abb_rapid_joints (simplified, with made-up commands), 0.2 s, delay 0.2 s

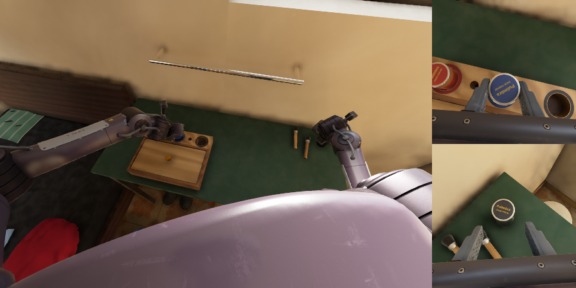R joints -21 28 28 100 -16 -71 74, 373 -602 95, 18 -54 -82, -95 -31 0, 64. L joints 70 29 -96 88 -39 -35 112, 589 33 115, 54 -20 -82, -35 -94 0, 43. Torso joints 809. Base. Camera 120 -20 724, 49 -14 -86, -27 -96 0
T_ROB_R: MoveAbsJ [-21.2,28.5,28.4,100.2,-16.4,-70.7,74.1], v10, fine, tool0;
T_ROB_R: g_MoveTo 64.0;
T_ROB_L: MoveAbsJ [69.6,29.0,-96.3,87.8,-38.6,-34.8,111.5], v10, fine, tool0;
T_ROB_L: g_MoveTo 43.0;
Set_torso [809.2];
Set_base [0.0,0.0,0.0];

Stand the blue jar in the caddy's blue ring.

T_ROB_R: MoveAbsJ [-17.8,31.6,25.3,90.0,-13.9,-64.4,73.3], v300, fine, tool0;
T_ROB_L: MoveAbsJ [67.9,27.9,-97.1,85.2,-36.3,-34.2,109.7], v60, fine, tool0;
T_ROB_L: g_MoveTo 33.2;
